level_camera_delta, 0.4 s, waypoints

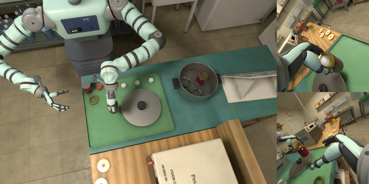R -343 902 337, 96 24 16, 17 0 -99, 78, tips 13 -6 105, 18 84 105, 3 84 105. L -108 898 309, 0 100 0, -11 0 99, 51, tips 13 -5 105, 18 -69 106, 3 -69 105. Base. Camera 1085, 3 92 39, 100 -3 0

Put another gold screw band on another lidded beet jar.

R608502496500492498501t500500500m500500500 L498487528500420500485t501479498i499512499m501508499 B500500500
